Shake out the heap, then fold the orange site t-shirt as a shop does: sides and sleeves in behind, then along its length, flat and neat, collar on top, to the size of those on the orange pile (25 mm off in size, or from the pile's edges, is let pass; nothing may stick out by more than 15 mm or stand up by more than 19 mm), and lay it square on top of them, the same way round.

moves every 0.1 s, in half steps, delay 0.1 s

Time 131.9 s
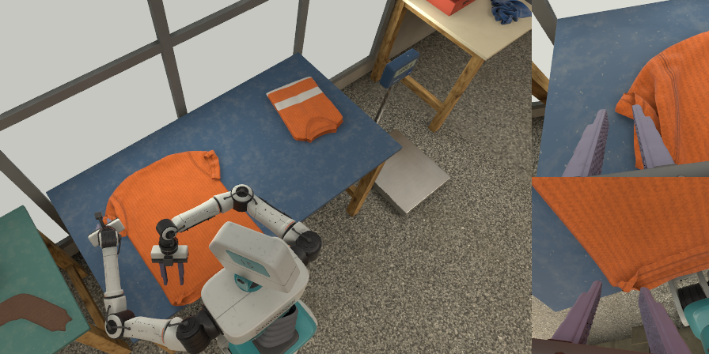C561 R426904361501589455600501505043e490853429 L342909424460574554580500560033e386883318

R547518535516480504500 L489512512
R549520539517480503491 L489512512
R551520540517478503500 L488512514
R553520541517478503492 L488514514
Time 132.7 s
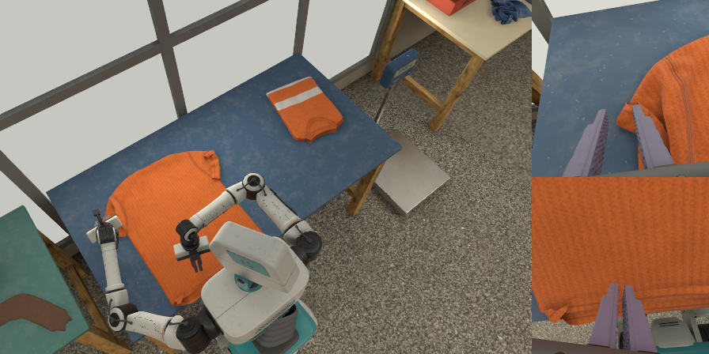C561 R448913378506598480593502537007e502849441 L337915430460574554580500560033e388883325

R536514529512484502500 L492510509
R528512523511488501500 L493508508
R515506513
R505502503501498498500
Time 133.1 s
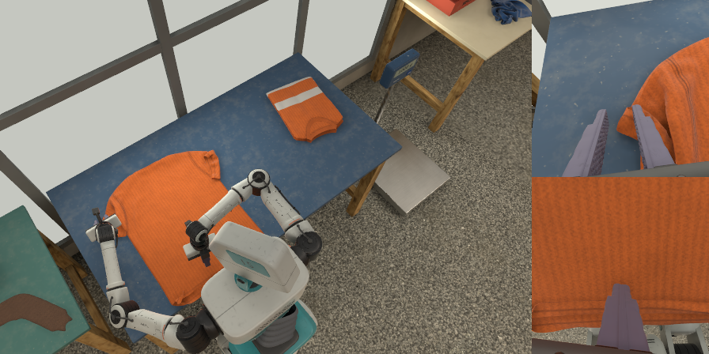C561 R454915383506599487590501544000e505848443 L336917431460574554580500560033e388883326

R500500500
hold
hold
L500504500
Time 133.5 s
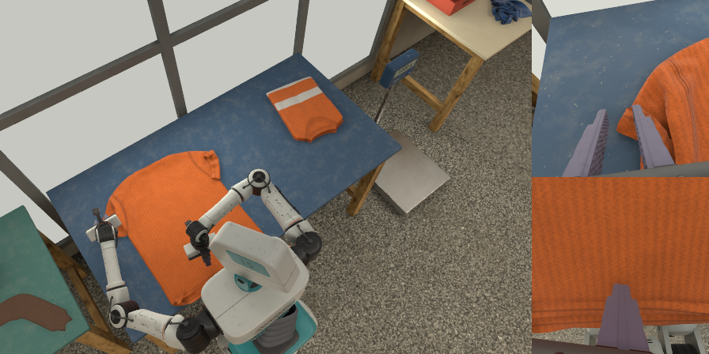C561 R454915383507599487589500545000e505848443 L336917431460574554580500560033e388883326

L500508500
L500510500
L500510500
L500510500
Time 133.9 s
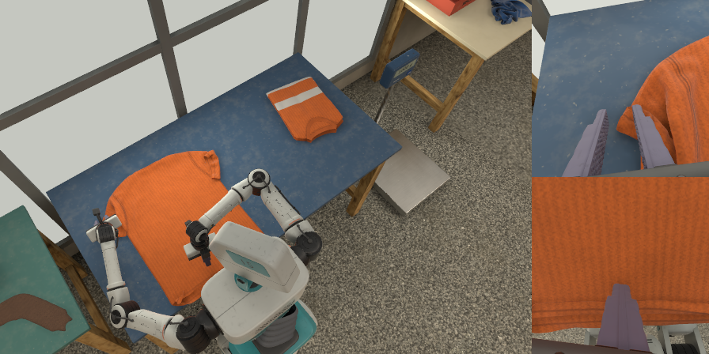C561 R454915383507599487589500545000e505848443 L336918431460574554580500560033e388883326

L500510500
L500510500
L500510500
L498510499
